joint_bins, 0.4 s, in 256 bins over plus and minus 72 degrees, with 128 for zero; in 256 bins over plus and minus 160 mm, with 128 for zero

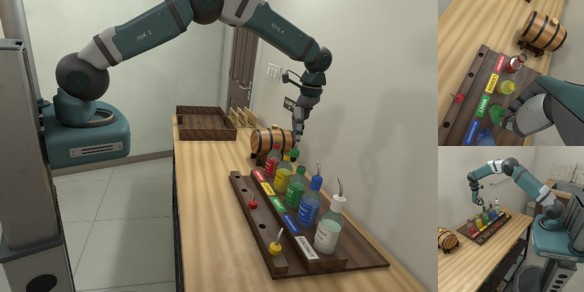R joints 20 50 64 66 -67, 609 -232 269, -41 -44 -80, 55 58 -60, 0, tips 15 38 124, 16 55 125, 6 45 63. Torso joints 781. Base. Camera -22 -701 540, 53 75 -39, 83 -55 8

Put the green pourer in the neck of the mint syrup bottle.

129 132 120 131 100 0 128 128 128 128 128 128 128 128 128 128 128 128 128
